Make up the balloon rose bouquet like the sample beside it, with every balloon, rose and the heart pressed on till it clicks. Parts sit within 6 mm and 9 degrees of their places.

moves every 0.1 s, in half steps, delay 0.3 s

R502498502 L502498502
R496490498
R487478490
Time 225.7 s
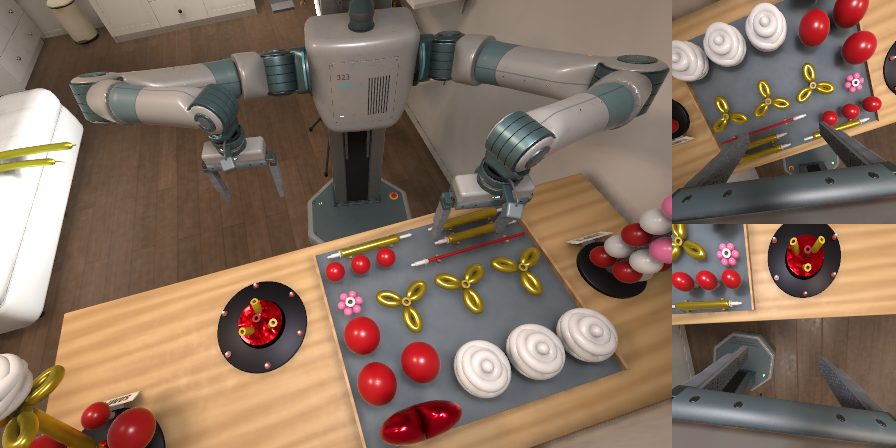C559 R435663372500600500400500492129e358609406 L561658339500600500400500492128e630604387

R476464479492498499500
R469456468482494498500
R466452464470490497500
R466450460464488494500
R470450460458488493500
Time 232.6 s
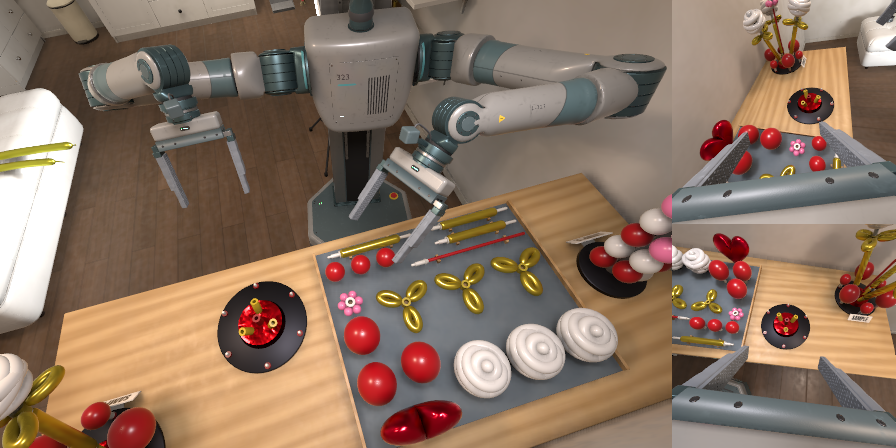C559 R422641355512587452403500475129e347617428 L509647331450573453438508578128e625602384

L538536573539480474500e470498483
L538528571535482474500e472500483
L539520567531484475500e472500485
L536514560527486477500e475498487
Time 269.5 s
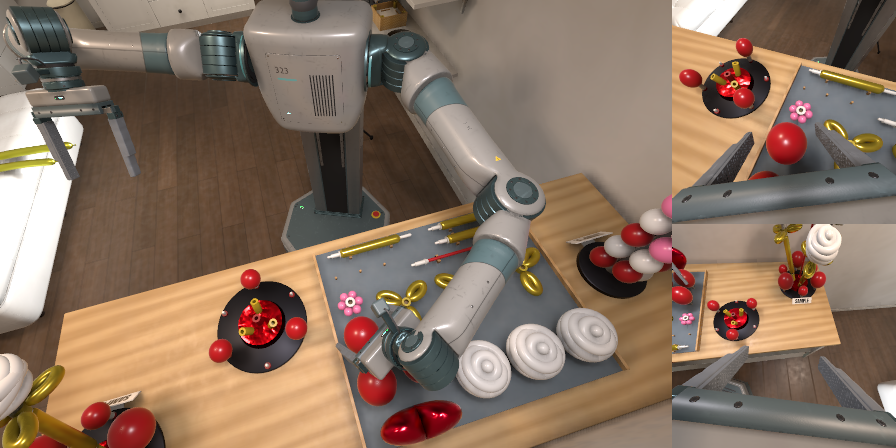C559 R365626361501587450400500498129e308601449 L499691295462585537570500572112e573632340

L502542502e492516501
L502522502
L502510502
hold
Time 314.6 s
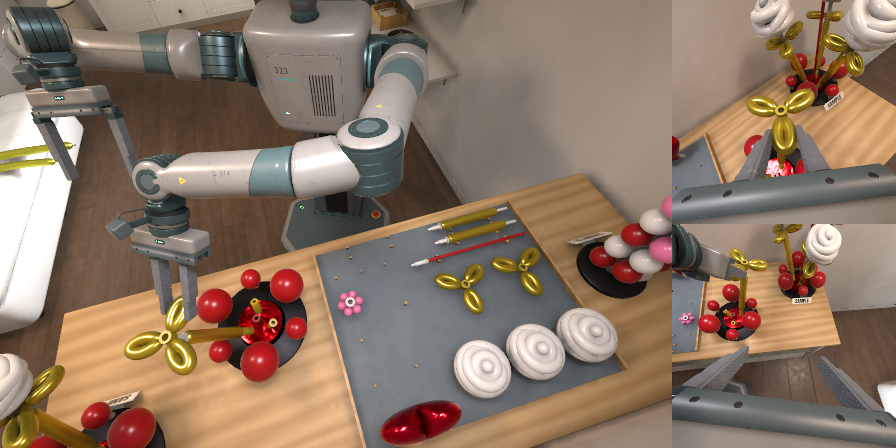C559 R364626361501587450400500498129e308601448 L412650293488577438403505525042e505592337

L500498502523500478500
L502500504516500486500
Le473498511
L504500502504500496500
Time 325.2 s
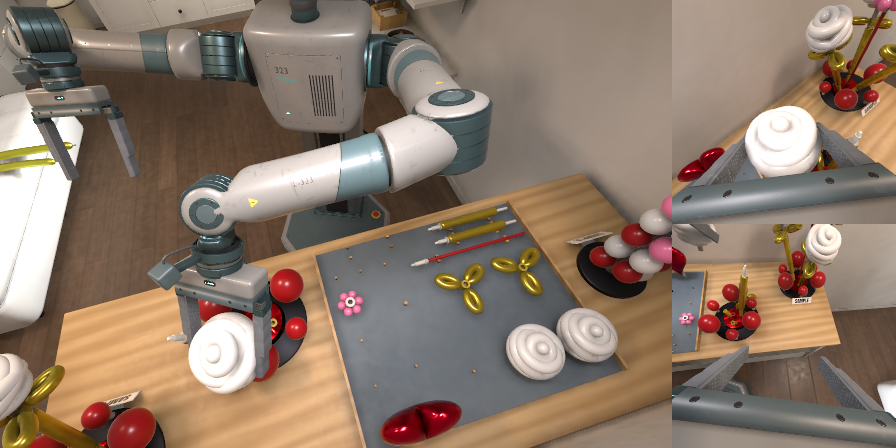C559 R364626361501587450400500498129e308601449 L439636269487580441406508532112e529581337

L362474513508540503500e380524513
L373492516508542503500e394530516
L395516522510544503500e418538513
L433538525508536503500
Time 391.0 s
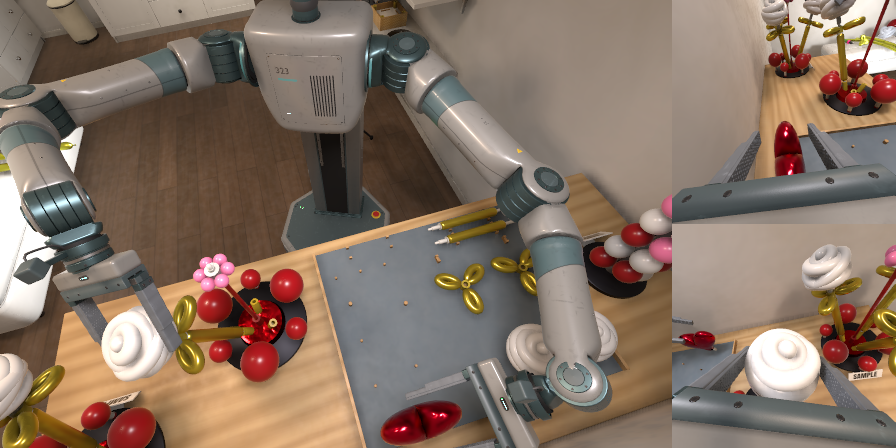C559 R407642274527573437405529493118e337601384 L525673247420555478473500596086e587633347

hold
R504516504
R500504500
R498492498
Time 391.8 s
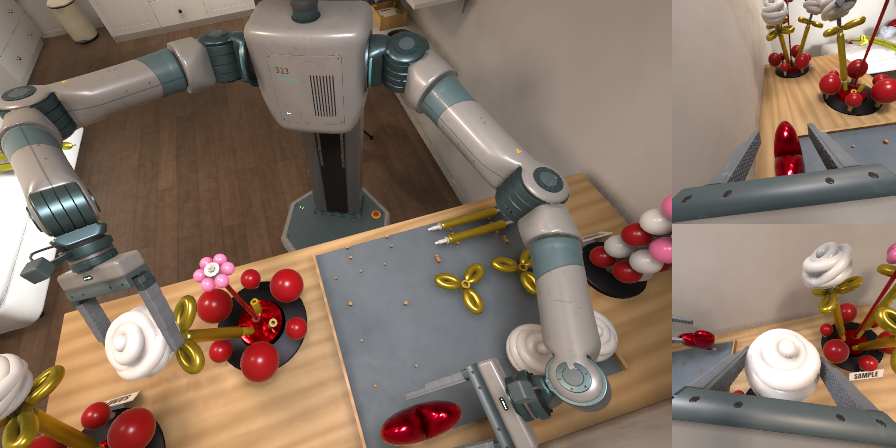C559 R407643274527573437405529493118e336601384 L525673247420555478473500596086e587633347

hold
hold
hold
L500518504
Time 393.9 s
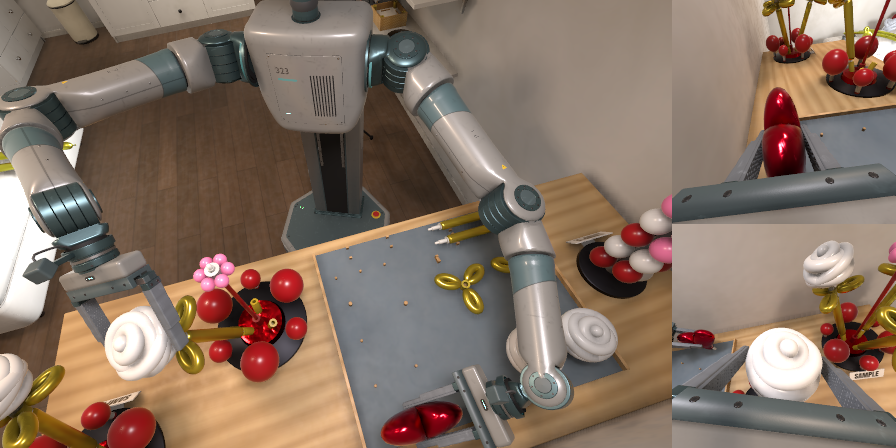C559 R407643274527573437404529493128e336602384 L525696247420556478473500596059e582645347

R478446554502500504500 L495420506e516458498
R467428577505500507500 L491392511e524450501
R459422594507500511500 L476376519e530446505
R452426605507500511500 L460376530500502502500e529446507
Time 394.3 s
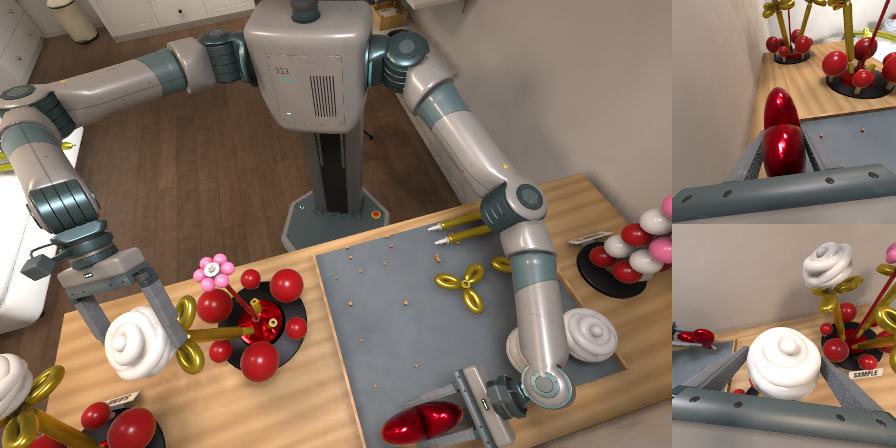C559 R407642276527573437404529493128e335601385 L525693247420556478473500596059e583644347

R447440611509500513500 L444380536
R443452616509500513500 L435384541
R440466620509502513500e459478578 L431388545
R440476624509502513500 L428390546
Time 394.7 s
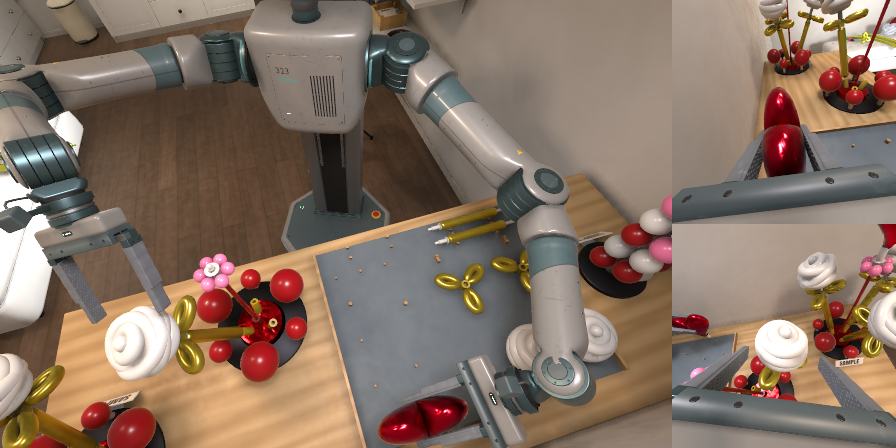C559 R401630290523575438403524494128e330594395 L522675249420556477473500596059e590634349

R438486626509502513500 L428390548
R438496626509500513500 L428390548498500502500
R436502626509500511500 L426392548e498448496
R436506626509500511500 L426392548e491446493
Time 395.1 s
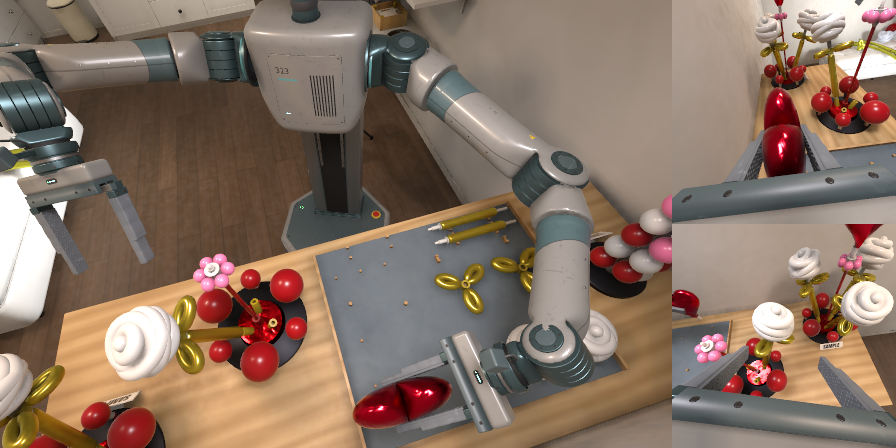C559 R390623312516580442401516496128e320590412 L509654256420556478473500596059e595624351

R436508626509500511500e467522593 L424394550e483442492
R438510626509500513500e471524593 L422396552e481446490
R438508624509502513500 L417400555e474444485
R440510620509502513500 L415408557e475448489
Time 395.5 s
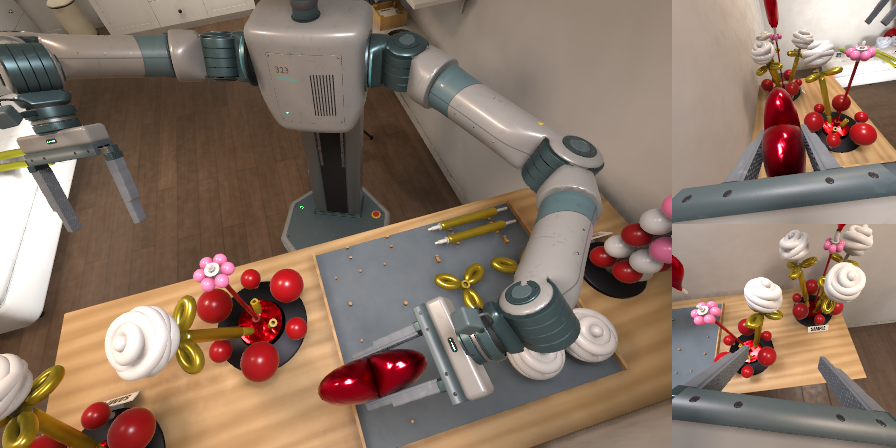C559 R379623333510583445401510496128e313594429 L496636264420555477473500596059e595615351

R451508599509502509500 L411416560e469450487
R464506574507500507500 L407420562500500502500e465446486
R479504544 L402428564
L400436565
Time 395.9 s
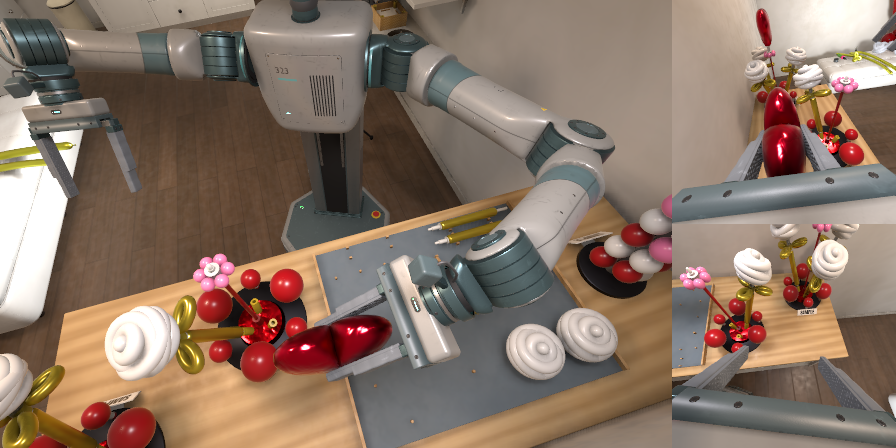C559 R368625353503585448400502498128e309599445 L482619273420555477473500596059e591605349

L398442569500502502500
L395450571e447448484
L393458573
L391464574
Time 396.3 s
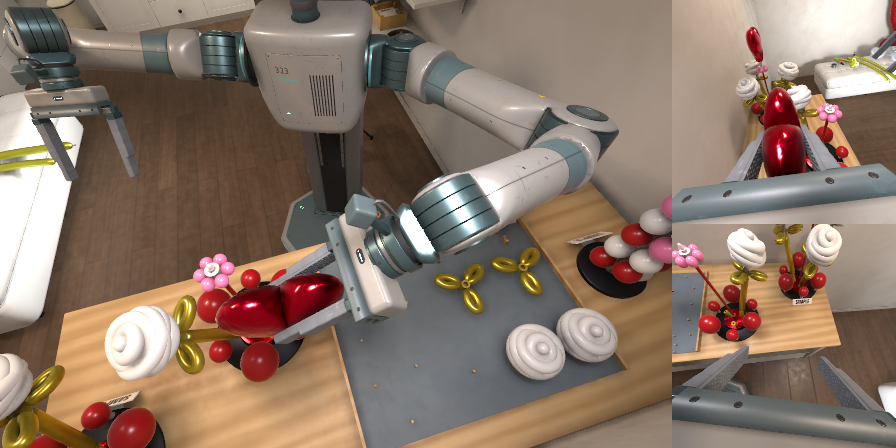C559 R364625360502587450400500497128e308601449 L468609282420555477473500596059e586598347

L391466574
L396470569
L413474557e439456491
L437480545
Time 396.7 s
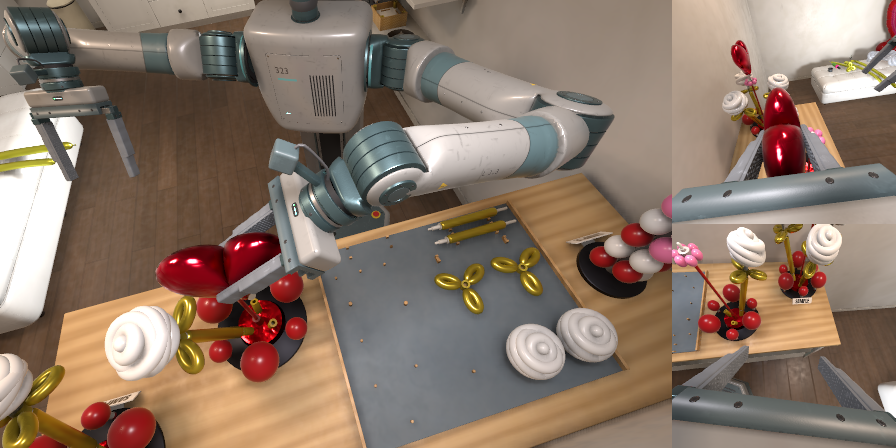C559 R364626360501587450400500497128e308601449 L449601294419554477473500596059e577589345

L465486528
hold
hold
hold
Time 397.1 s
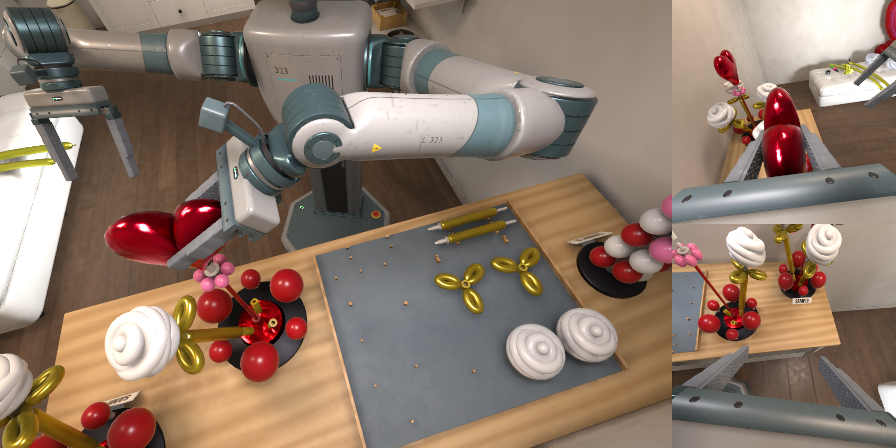C559 R364626360502587450400500497128e308601449 L432597304419554477473500596059e566580343

hold
hold
hold
R504496502 L506498503
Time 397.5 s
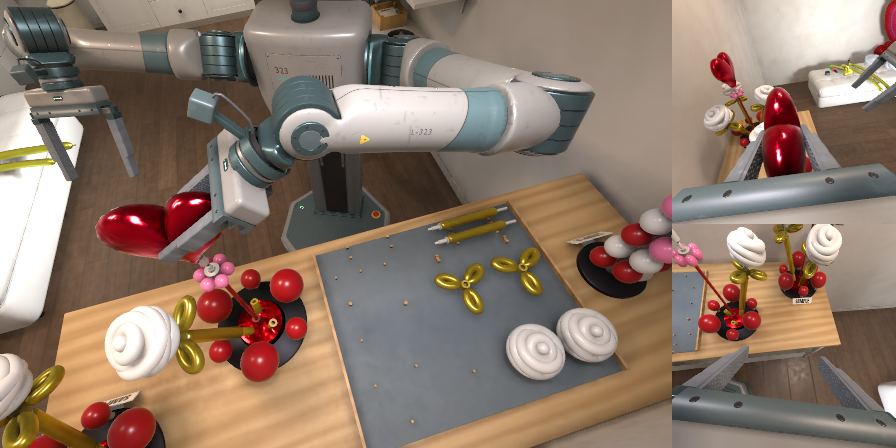C559 R364625360502587450400500497128e308601449 L431596305419554478473500596059e565580343

R506496503
hold
hold
L504498502
hold
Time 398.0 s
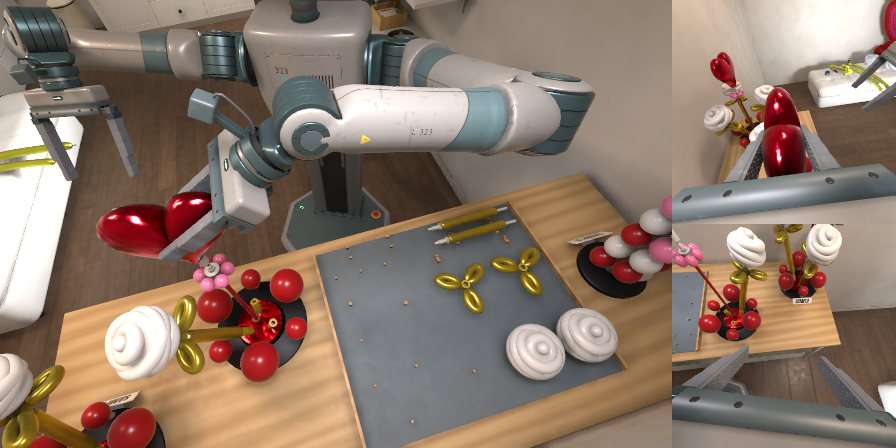C559 R364625360502587450400500497128e308601449 L431596305419554478473500596059e565580343

hold
L506504501498498500500
L506508501
L506512501
L504512502
L504512502
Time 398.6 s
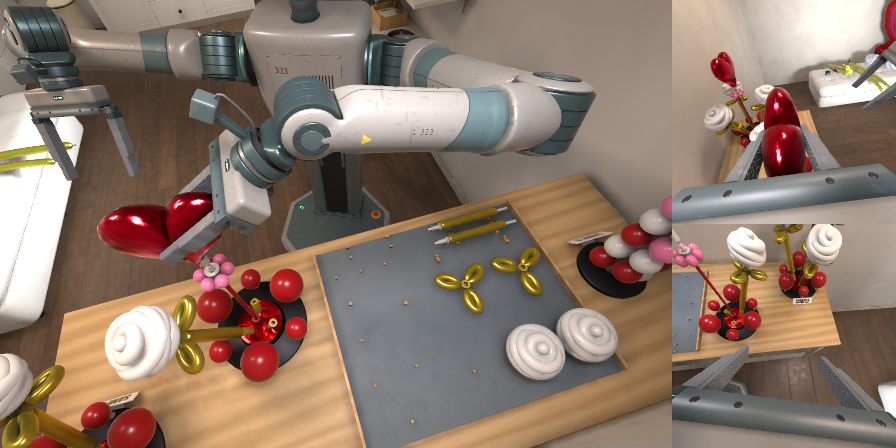C559 R364625360502587450400500497128e308601449 L431597305419554477473501596059e566580343

L502510502
hold
hold
hold
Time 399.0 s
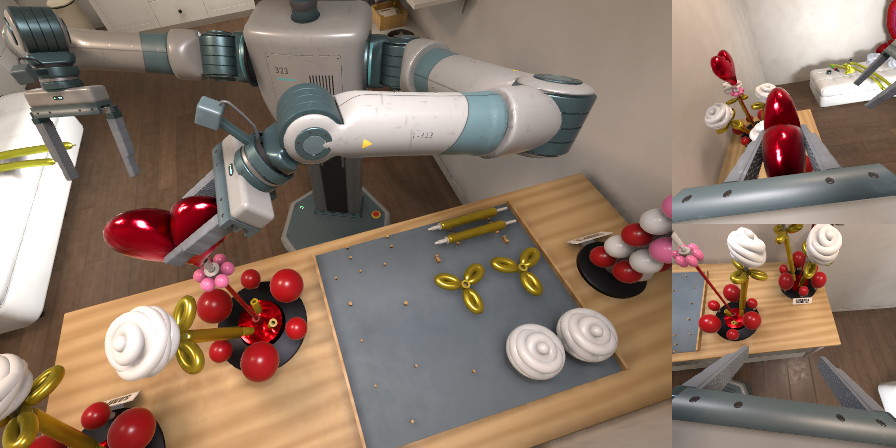C559 R364625360502587450400500497128e308601449 L432599305419554476473501596059e566581343

hold
L504504502
L504510502
L504520502
L502524502
L502522500500500500500
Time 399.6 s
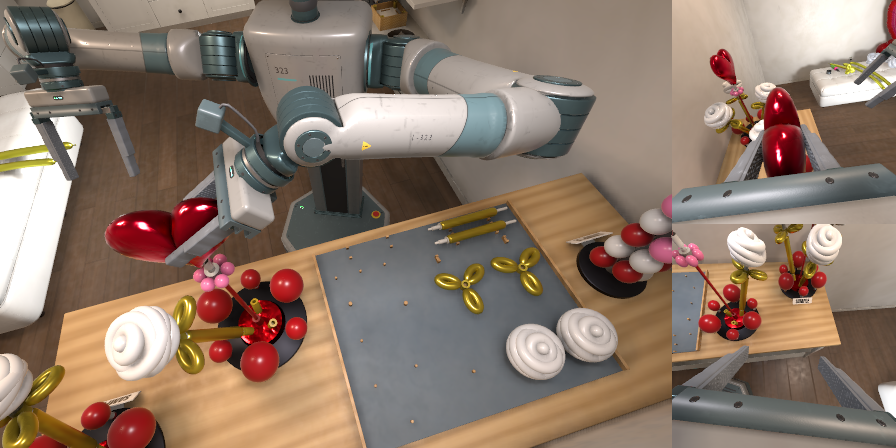C559 R364625360502587450400500497128e308601449 L432600305419554476473501596059e566582343

hold
hold
L502518498
L502504498
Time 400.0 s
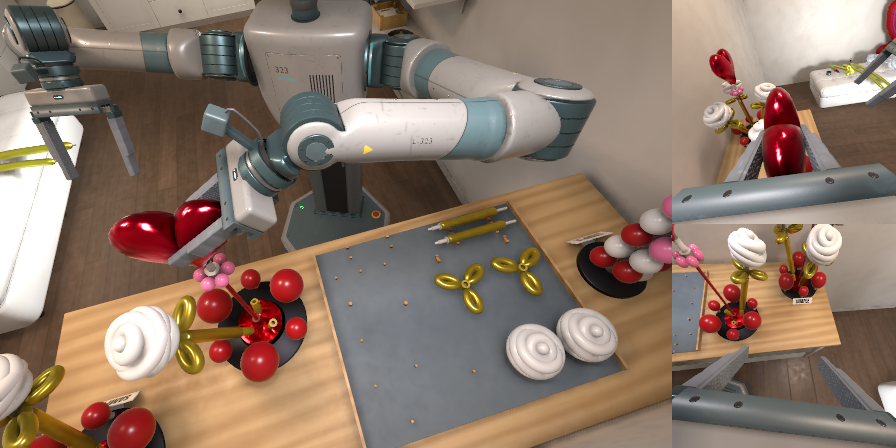C559 R365625361502587450400500497128e308601449 L432601305418553476473501596059e567583342

L504492500
L502490500
hold
L504490504
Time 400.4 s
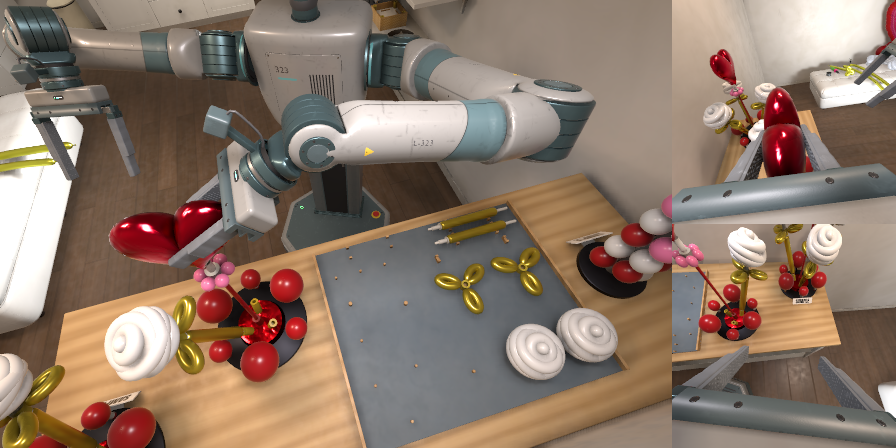C559 R364625360502587450400500497128e308601449 L432601305418553476473501596059e567584342

hold
hold
hold
hold
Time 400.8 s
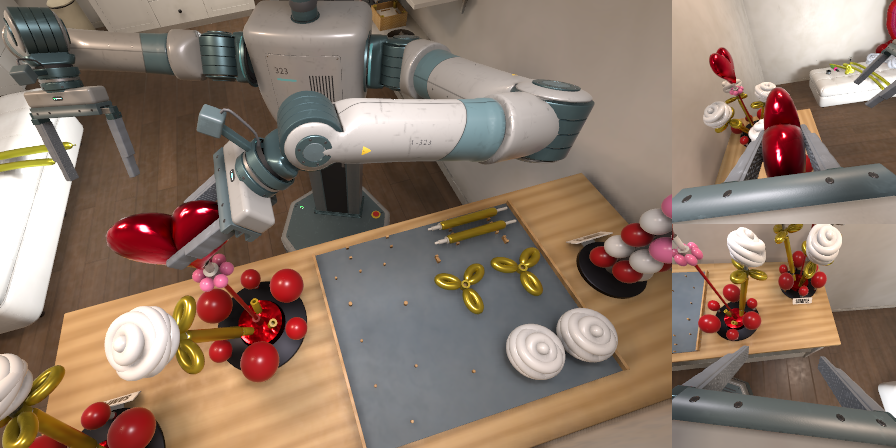C559 R364625360502587450400500497128e308601449 L432600305419554477473501596059e567583342

L502498500
L502498500
hold
hold
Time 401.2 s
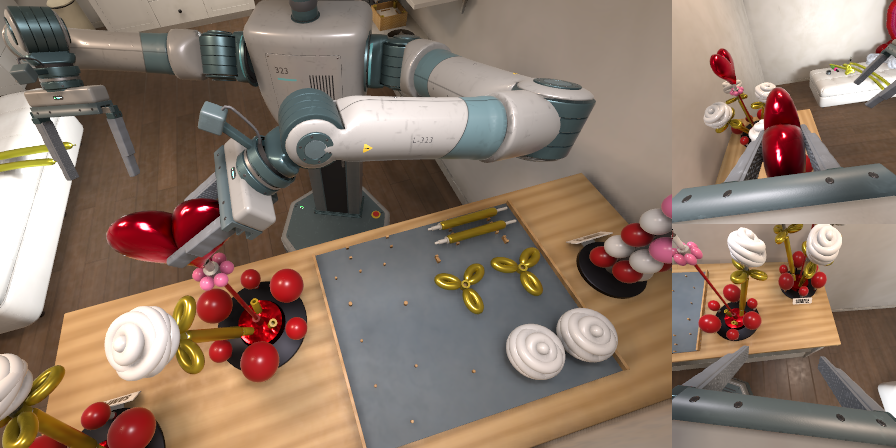C559 R364625360502587450400500497128e308601449 L432600305419554477473501596059e567583342

L494504497500500498500
L485508494500500496500
L485510494
L490506497e482494496
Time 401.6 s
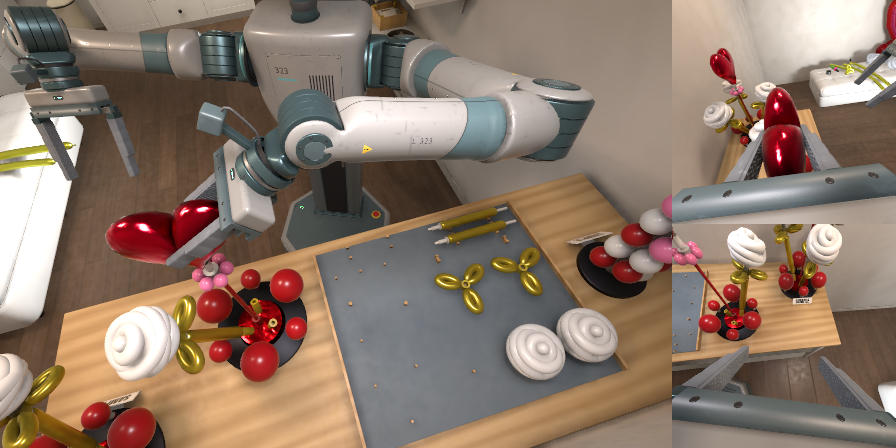C559 R364625360502587450400500497128e308601449 L432600305419554477473500596059e566583342

L500504500
L504504500500500500527
R504498502
hold
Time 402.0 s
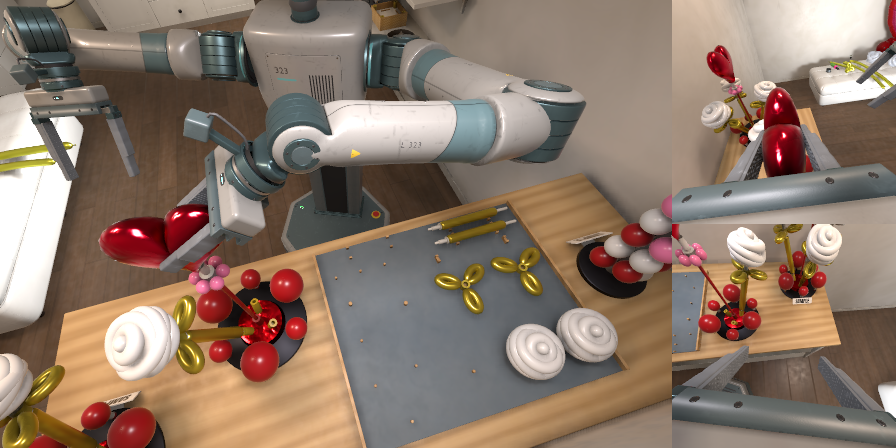C559 R364625360502587450400500497128e308601449 L429601304420556477473500596059e563582341

hold
L506496505
L519486508
L537476512500498498500
